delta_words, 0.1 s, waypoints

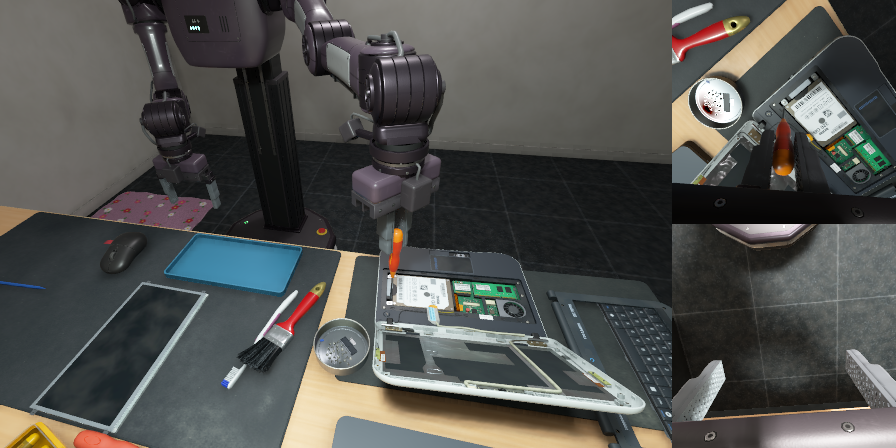R -371 457 683, 0 100 0, 97 0 -23, 110. L 70 323 360, 2 100 -6, 83 2 56, 17. Camera 1227, -2 63 78, 100 4 0

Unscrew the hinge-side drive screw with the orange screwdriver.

R right 0 tipaway 0 L right 0 tipaway 1 cw 42 tipright 2 close 17
